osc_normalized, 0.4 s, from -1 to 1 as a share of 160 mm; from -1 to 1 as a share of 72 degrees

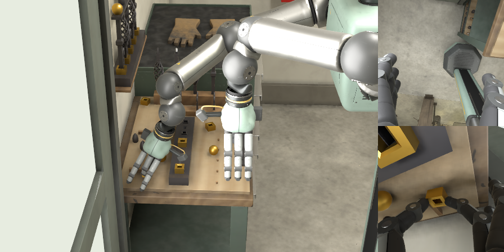R 660 4 900, 35 -11 -93, 35 94 2, 23, tips 0 -28 144, 23 78 145, 0 13 146, -23 78 145. L 408 339 1182, 0 0 -100, 0 -100 0, 126, tips 0 76 145, 23 -74 147, 0 -74 147, -23 -74 147. Base. Camera 479 1578 2025, 3 -85 -52, -100 -3 -1

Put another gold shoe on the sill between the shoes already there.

[-0.001, -0.002, 0.002, 0.000, 0.000, 0.000, 0.85, 0.000, -0.032, 0.007, 0.000, 0.000, 0.000, 0.000, 0.077, 0.034, 0.000, 0.000, 0.000, 0.000, 0.000, 0.000, 0.000, 0.000, 0.000, -1.00, 0.000, 0.000, 0.000, 0.000, 0.000, 0.000, 0.000, 0.000, 0.000, 0.000, 0.000, 0.000, 0.000, 0.000, 0.000]
